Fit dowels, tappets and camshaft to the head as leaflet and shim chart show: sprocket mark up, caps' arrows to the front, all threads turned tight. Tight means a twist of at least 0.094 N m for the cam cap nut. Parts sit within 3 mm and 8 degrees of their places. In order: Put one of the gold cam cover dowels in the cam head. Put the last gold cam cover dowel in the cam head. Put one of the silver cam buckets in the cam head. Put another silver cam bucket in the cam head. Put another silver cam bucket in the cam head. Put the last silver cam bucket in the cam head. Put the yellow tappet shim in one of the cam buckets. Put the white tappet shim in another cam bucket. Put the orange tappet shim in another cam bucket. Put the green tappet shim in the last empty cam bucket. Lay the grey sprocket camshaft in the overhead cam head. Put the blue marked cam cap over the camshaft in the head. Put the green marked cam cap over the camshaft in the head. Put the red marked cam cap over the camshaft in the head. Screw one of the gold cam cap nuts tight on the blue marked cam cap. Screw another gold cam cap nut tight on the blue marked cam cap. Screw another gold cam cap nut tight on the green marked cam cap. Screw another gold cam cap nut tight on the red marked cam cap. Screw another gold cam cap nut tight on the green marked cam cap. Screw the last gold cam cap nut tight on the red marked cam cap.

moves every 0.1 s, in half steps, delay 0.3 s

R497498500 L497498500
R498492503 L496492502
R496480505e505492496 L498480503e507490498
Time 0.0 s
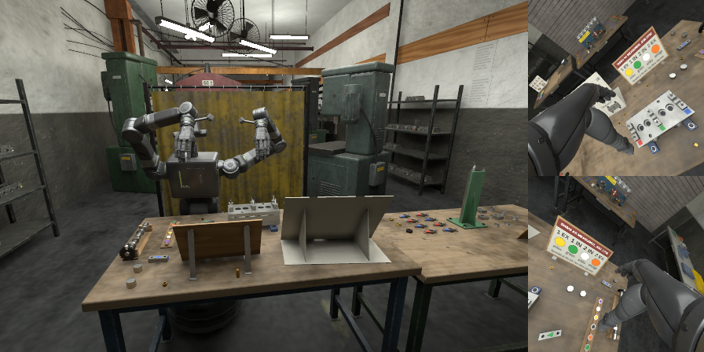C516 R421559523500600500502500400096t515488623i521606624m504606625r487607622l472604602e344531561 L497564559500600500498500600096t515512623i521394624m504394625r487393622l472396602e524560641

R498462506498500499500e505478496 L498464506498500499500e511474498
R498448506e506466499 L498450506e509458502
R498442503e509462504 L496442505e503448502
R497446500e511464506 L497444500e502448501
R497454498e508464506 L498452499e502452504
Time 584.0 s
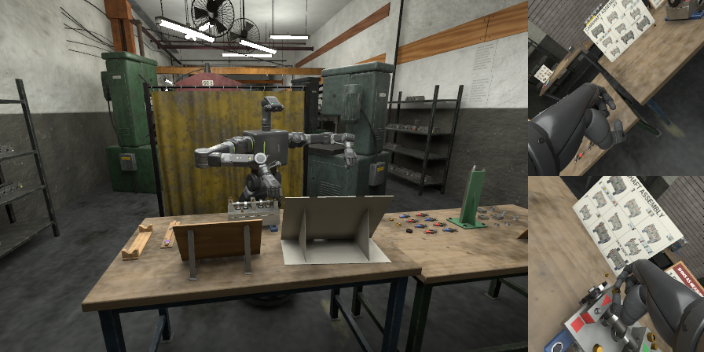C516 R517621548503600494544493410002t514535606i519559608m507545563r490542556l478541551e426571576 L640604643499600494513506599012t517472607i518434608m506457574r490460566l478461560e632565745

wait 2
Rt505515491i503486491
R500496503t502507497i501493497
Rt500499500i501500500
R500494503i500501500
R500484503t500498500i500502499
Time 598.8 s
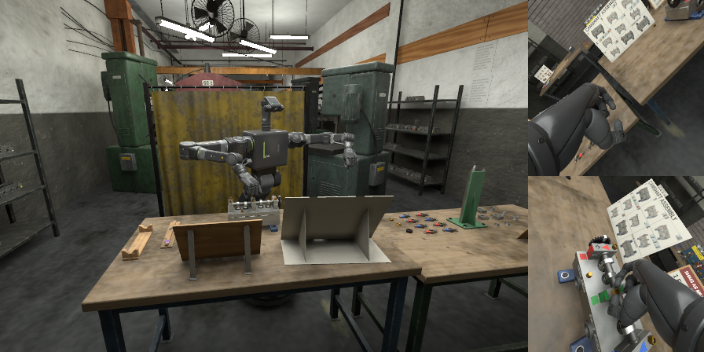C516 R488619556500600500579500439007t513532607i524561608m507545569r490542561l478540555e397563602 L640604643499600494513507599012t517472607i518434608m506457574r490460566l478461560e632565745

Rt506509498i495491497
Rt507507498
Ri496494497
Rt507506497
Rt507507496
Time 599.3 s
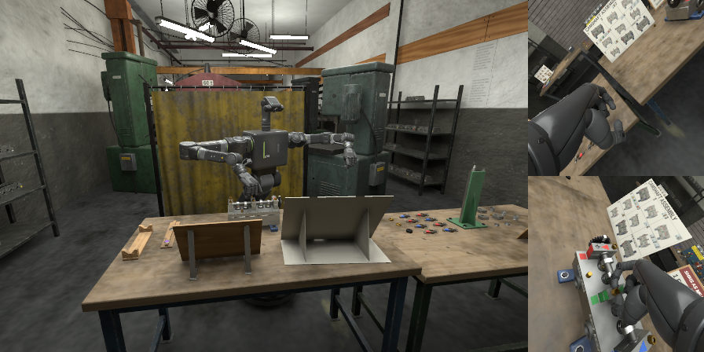C516 R488619556500600500579500439000t509536607i526554608m507545569r490542561l478540555e397563602 L640604643499600494513506599012t517472607i518434608m506457574r490460566l478461560e632565745

Rt508507496i497494496
Ri496494496
R502502501t507508496
Ri498494496
Rt505509495
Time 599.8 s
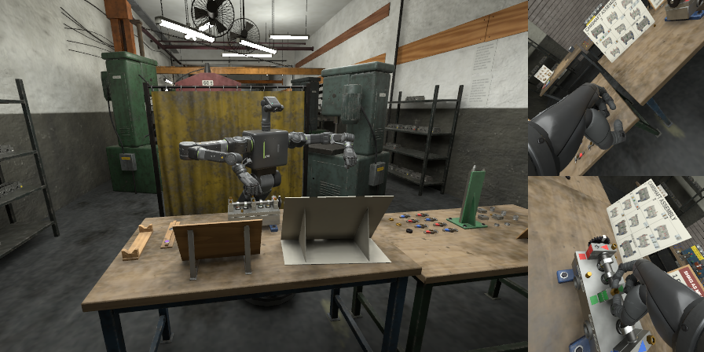C516 R488619556500600500579500439002t514534608i523556609m507545569r490542561l478540555e397563602 L640604643499600494513506599012t517472607i518434608m506457574r490460566l478461560e632565745

Rt502500499i499501499
Rt502499499i499505500
Rt501498499i499505500
Rt497499499i502503500
Rt493500500i507500500
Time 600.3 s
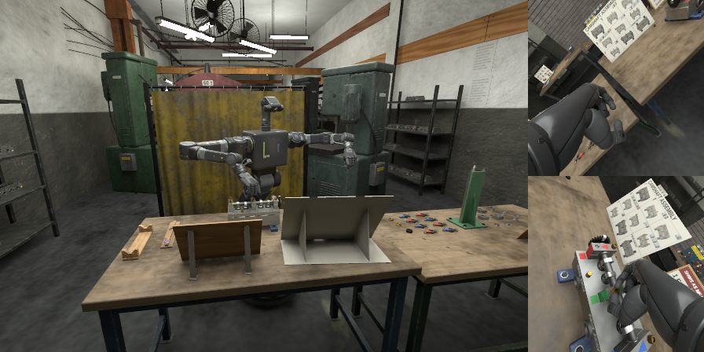C516 R487619556500600500579500439004t519533607i518558608m507545569r490542561l478540555e397563602 L640604643499600494513506599012t517472607i518434608m506457574r490460566l478461560e632565745

Rt489502500i509497500
Rt491502500i508497500
Rt496504499i503495499
Rt502507499i498493498
Rt506509498i495491497
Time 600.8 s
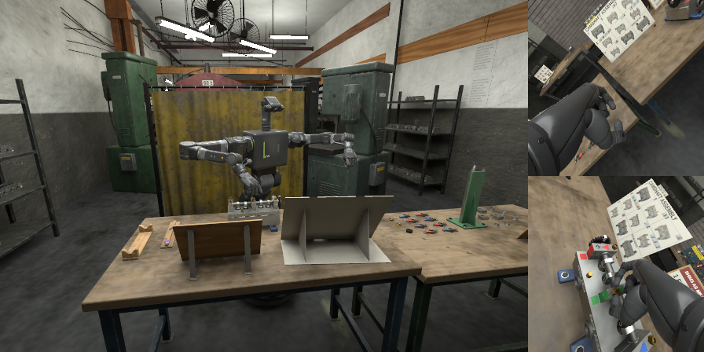C516 R488619556500600500579500439006t510532607i526560608m507545569r490542561l478540555e397563602 L640604643499600494513507599012t517472607i518434608m506457574r490460566l478461560e632565745

Rt507507498i495493497
hold
Rt507506497
hold
Rt507507496i496494496
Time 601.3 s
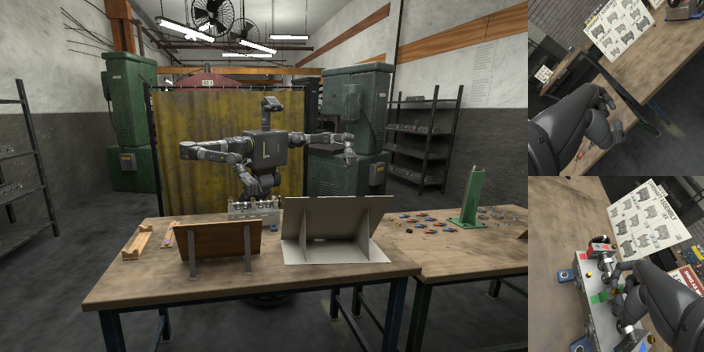C516 R488619556500600500579500439000t509536607i526554608m507545569r490542561l478540555e397563602 L640604643499600494513506599012t517472607i518434608m506457574r490460566l478461560e632565745

Rt507507496
Rt507508496i496494496
Rt506508495
hold
Rt502500499i500501499
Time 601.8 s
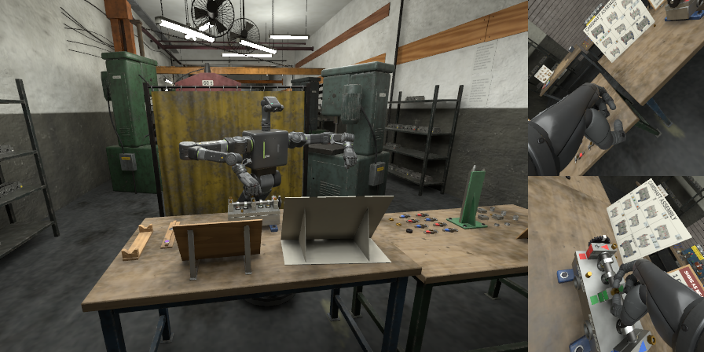C516 R488619556500600500579500439002t515534607i521556608m507545569r490542561l478540555e397563602 L640604643499600494513506599012t517472607i518434608m506457574r490460566l478461560e632565745

Rt502499499i500503500
Rt501498499i499505500
Rt499499499i500504500
Rt495500500i505502500
Rt491501500i509498500
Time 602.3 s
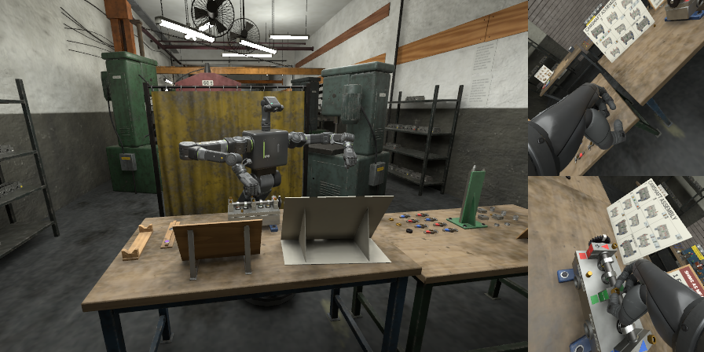C516 R488620556500600500579500439005t519532607i519559608m507545569r490542561l478540555e397563602 L640604643499600494513506599012t517472607i518434608m506457574r490460566l478461560e632565745

Rt490502500i509496500
Rt493503500i504495500
Rt499506499i499494498
Rt505508498i496492497
Rt506509497i495492496
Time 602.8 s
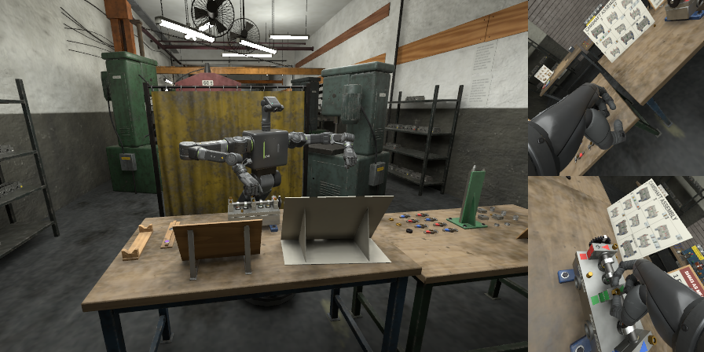C516 R488619556500600500579500439005t509532606i528559608m507545569r490542561l478540555e397563602 L640604643499600494513507599012t517472607i518434608m506457574r490460566l478461560e632565745

Rt506507498i496494498
Rt507506497
Rt507506497i496494497
Rt507507496
Rt507507496
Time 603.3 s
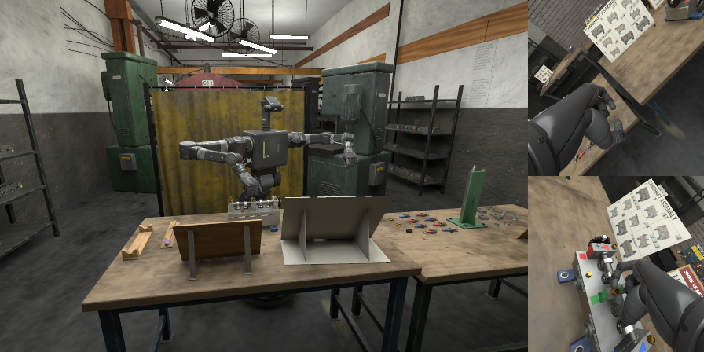C516 R488619556500600500579500439000t509535607i525555608m507545569r490542561l478540555e397563602 L640604643499600494513506599012t517472607i518434608m506457574r490460566l478461560e632565745

Rt507508496i497494496
Rt507508495
hold
hold
Rt502500499i499502499
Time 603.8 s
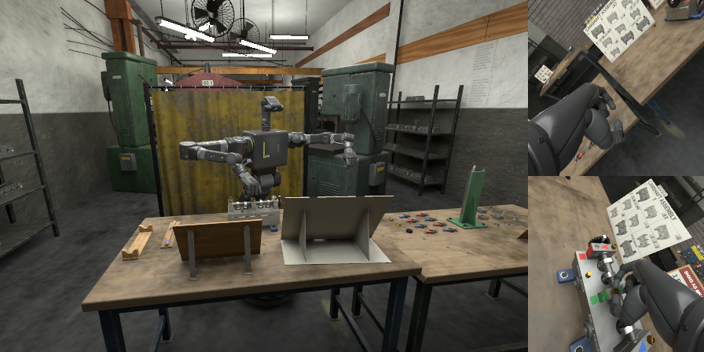C516 R488619556500600500579500439002t515533608i521556609m507545569r490542561l478540555e397563602 L640604643499600494513506599012t517472607i518434608m506457574r490460566l478461560e632565745

Rt502498499i499505500
Rt501498499i499505500
Rt497499499i503503500
R501500498499500502500t492501500i507500500
Rt489502500i509497500
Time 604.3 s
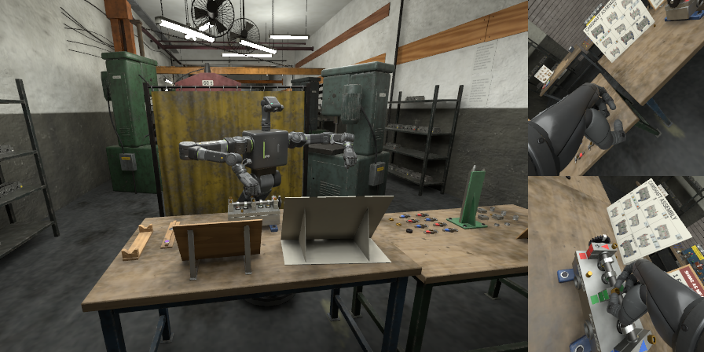C516 R488620556500600500579500439006t519532606i518560608m507545569r490542561l478540555e397563602 L640604643499600494513506599012t517472607i518434608m506457574r490460566l478461560e632565745

Rt491503500i506496500
Rt497504499i502495499
Rt503507499i497492498
Rt506509498i495491497
Rt507507498
